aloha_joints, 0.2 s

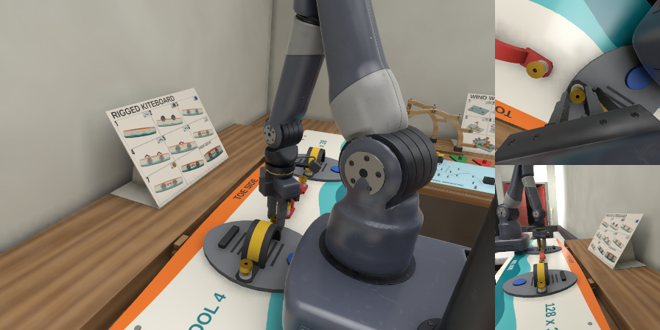R joints 29 34 131 0 15 101, 268 -115 52, 0 0 -100, -77 64 0, 31. Torso joints 594. Base. Camera 83 482 477, 37 -83 -42, -91 -42 3
[0.503, 0.592, 2.283, -0.001, 0.269, 1.763, 0.28, 0.594, 0.000, 0.000, 0.000]

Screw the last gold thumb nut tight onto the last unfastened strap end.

[0.503, 0.593, 2.283, -0.001, 0.268, 1.763, 0.35, 0.594, 0.000, 0.000, 0.000]
